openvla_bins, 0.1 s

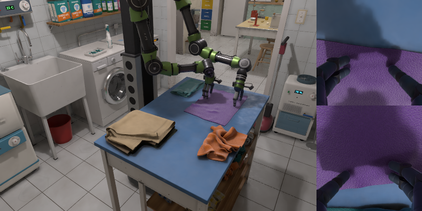R 350 -81 1603, 1 87 50, -57 41 -71, 69, tips 0 -44 145, 12 43 147, -12 42 147. L 515 -29 1503, 4 85 52, -55 46 -70, 69, tips 0 44 145, 12 -42 147, -12 -42 147. Base. Camera 1638, -3 -86 -51

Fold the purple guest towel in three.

128 130 129 128 128 128 138 128 128 128 128 128 128 128 128 128 128 130 129 128 128 128 138 128 128 128 128 128 128 128 128 128 128 128 128
